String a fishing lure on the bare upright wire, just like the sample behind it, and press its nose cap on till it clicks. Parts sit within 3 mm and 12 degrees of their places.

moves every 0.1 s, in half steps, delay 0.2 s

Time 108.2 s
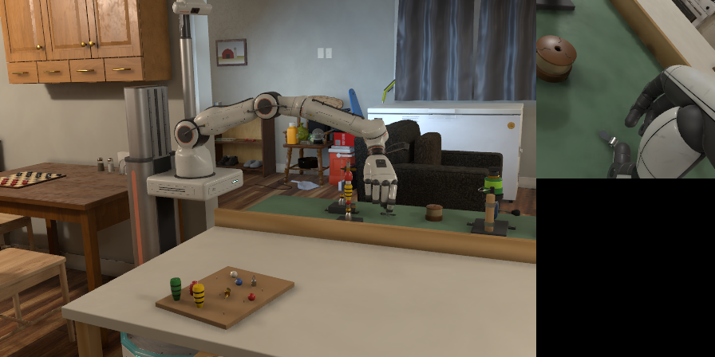C512 R597632700500600500498500400013t524542654i524592656m509562605r486557594l470555585e498544769

R500506500
hold
hold
hold
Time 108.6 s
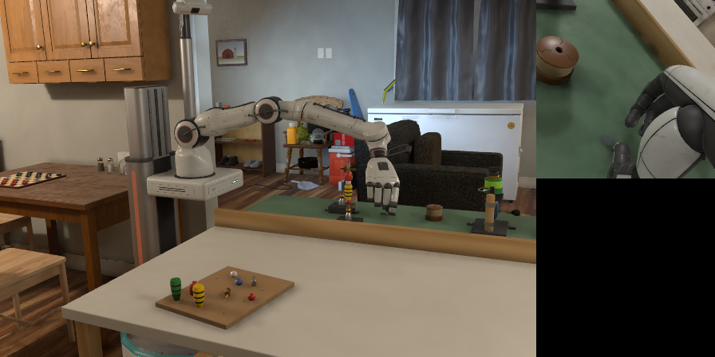C512 R598634699500600500498500400013t524542654i524592656m509562605r486557594l470555585e499548769

R496502502
R494506502
hold
hold
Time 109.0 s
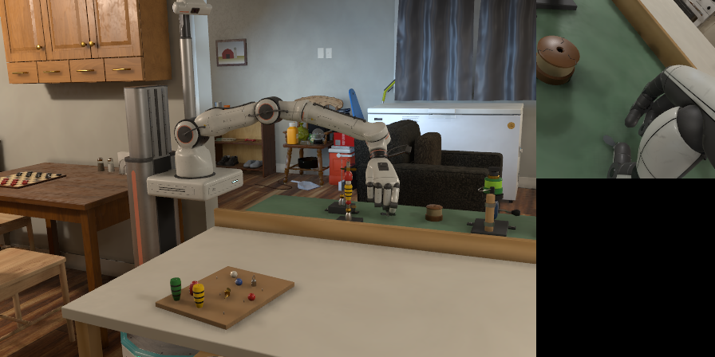C512 R599634699500600500498500400013t524542654i524592656m509562605r486557594l470555585e499548769

R498500502
R498500506
R498500508t500500501
R498500508
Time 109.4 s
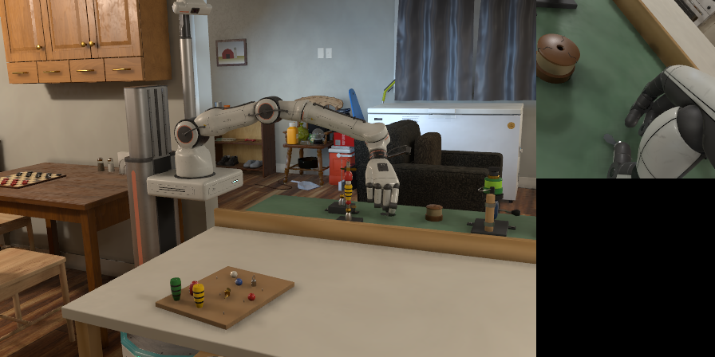C512 R598635699500600500498500400013t524542654i524592656m509562605r486557594l470555585e499548769

R498500508
R498502506
R498502506
R498502506
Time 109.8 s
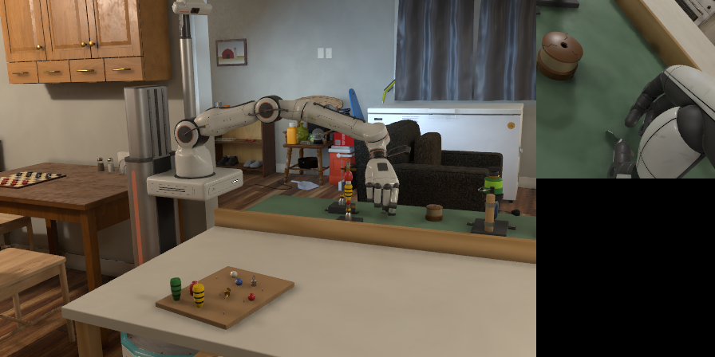C512 R599635701500600500498500400013t524542655i524592656m509562605r486557594l470555585e499547769

R500500506
R500500504
R498496506
R496490508
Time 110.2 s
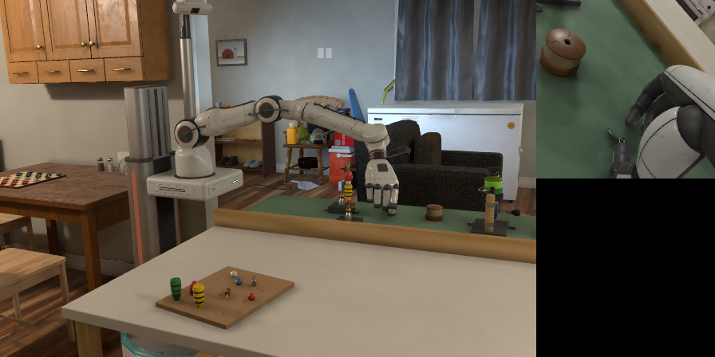C512 R599636702500600500498500400013t524542655i524592656m509562605r486557594l470555585e500547770

R498482508
R496478506
R488474500
R480472496
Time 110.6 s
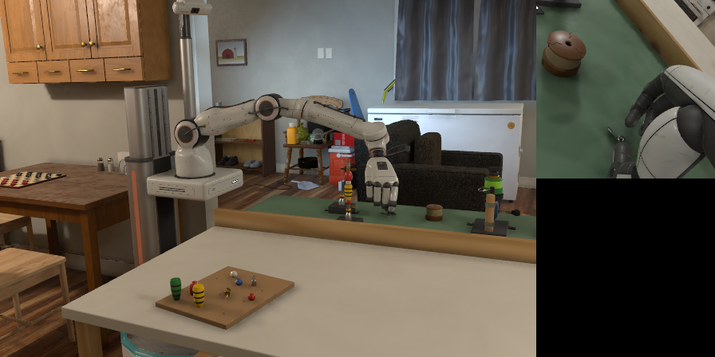C512 R599634704500600500498500400013t524542655i524592656m509562605r486557594l470555585e499545771

R484480496
hold
hold
hold
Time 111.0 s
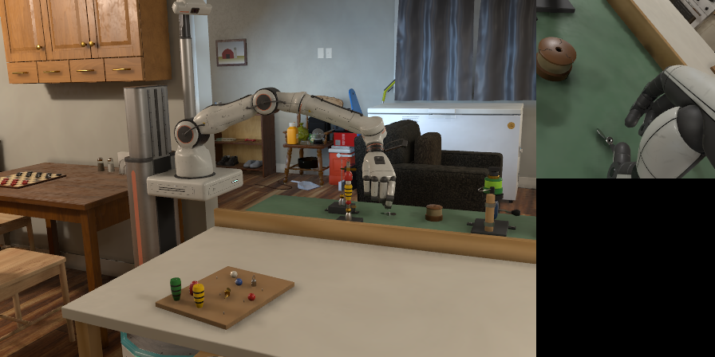C512 R596629703500600500498500400013t524542655i524592656m509562605r486557594l470555585e497540771

R504512500500502500500t500503499i500498500
R510528502500504500500t500501499i500499500
R510530502t500502499i500498499m500500496r499500497l500501497
R504518502500502500500t500499500i500501500m500501500r499500500l500501500
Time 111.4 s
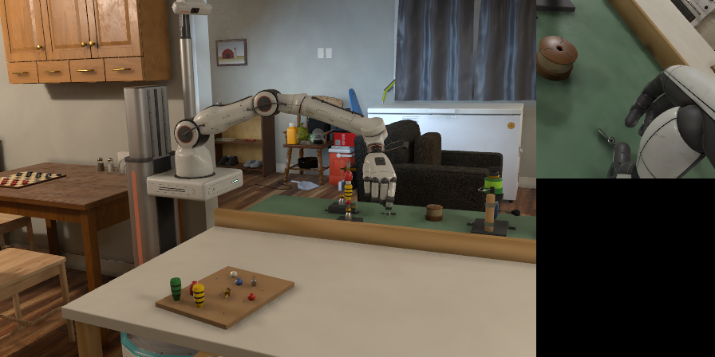C512 R597631703500600500497500400011t524543655i525591656m509562605r486557594l470555585e498541771

R500506500t500501500i500498500m500500499r500500499l500500499
Ri500499500m500500497r500501497l501500497
Ri500498499m500500495r500500496
Rt500499500i500501500m500500503r500500502l500500502
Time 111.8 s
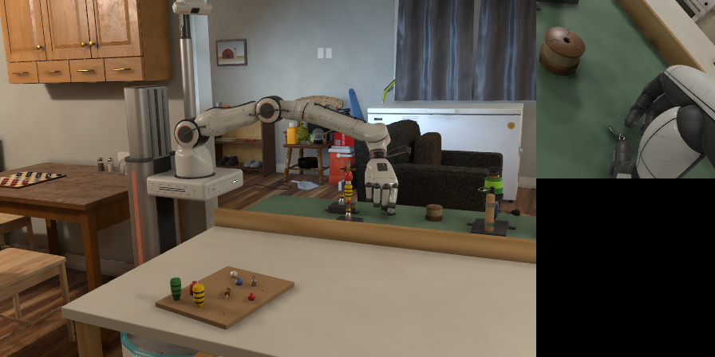C512 R599635703500600500496500400011t524544654i525591656m509562604r486557593l469556584e500548771

Rt500501500i500499500m500500503r500500502l500500502
Rt500504501i500497501m500500505r500500504l500500503
hold
Rt500504500i501496500
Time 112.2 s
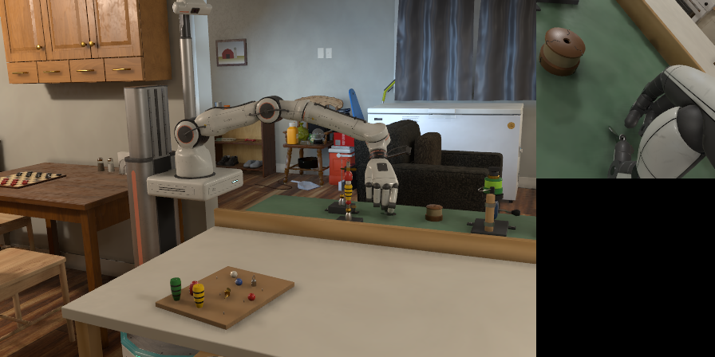C512 R599635703500600500496500400010t524544654i525590656m509561604r486557592l469556583e500548771

Rt500503500i501495500
hold
Rt500502500i500496500
Rt500503500i500495500
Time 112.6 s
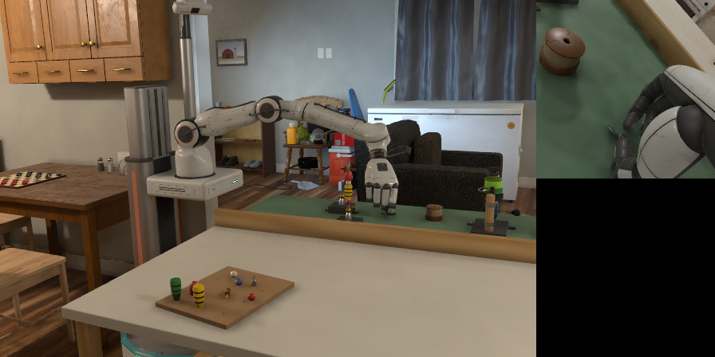C512 R599635703500600500496500400002t524549655i526585657m509562605r486557594l469556584e500547771

Rt500503500
Rt500504500i501495500
Rt500504500i501495500
Rt500500499i500499499
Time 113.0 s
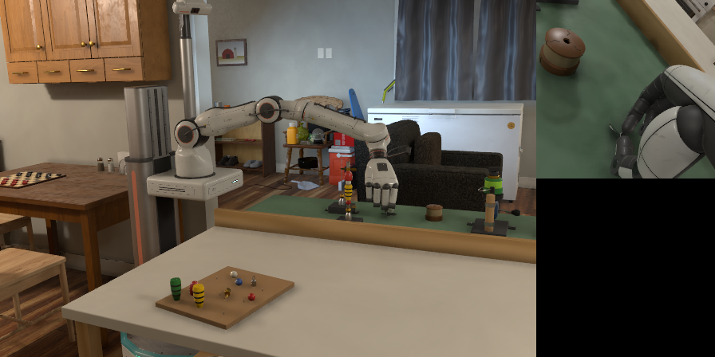C512 R599635703500600500496500400000t524552655i526580657m509562605r486557594l469556584e500547771

Rt500502498i500497498m500500498r500500498l501500499
R498500502m500499495r500500496l501500496
Rt501503499r500500496
Rm500500495r500500496l501501496
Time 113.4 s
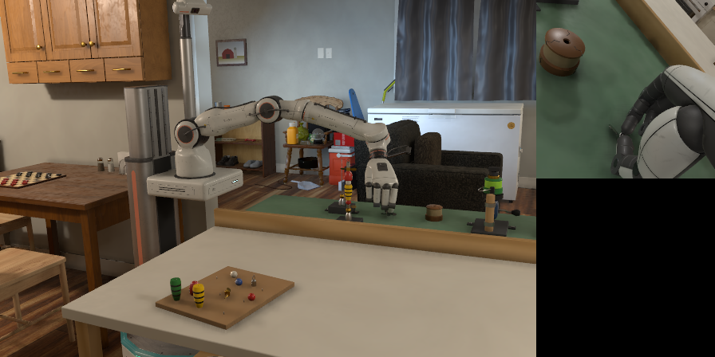C512 R599635703500600500496500400000t524553655i526578657m509562605r486557594l470556584e500547771

Rm500500495r500500496l501501497
Rr500500496l500501497
Rm500501496r500501497l500501497
hold
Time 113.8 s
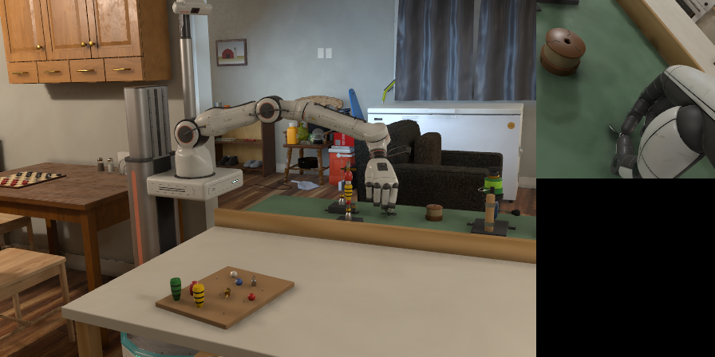C512 R599635704500600500496500400000t524553655i526578657m509561598r486557587l470557579e500547771

Rr499502498
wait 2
R498498500
R498494500
R498490500
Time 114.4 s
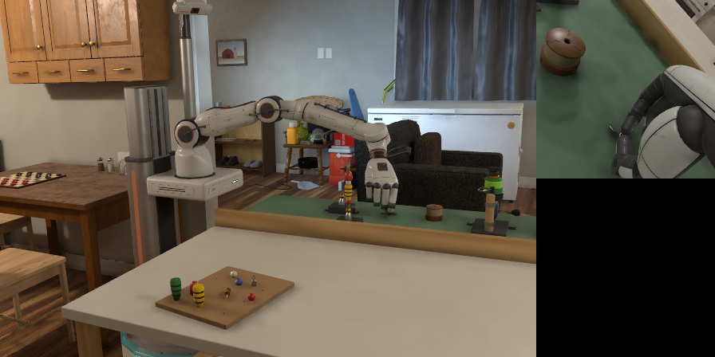C512 R599635704500600500496500400000t524553655i526578657m509562595r486559584l470558576e500548771

R496484500
R496478500
R498476500
R498484500
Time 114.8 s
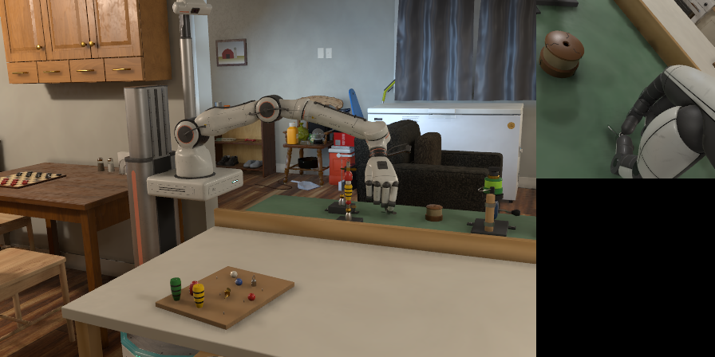C512 R599633704500600500496500400000t525553655i526578657m509562595r486559584l470558576e500547771

Rm500500501r500500501l501500501
hold
Rm500500502
R496494500
R492478502
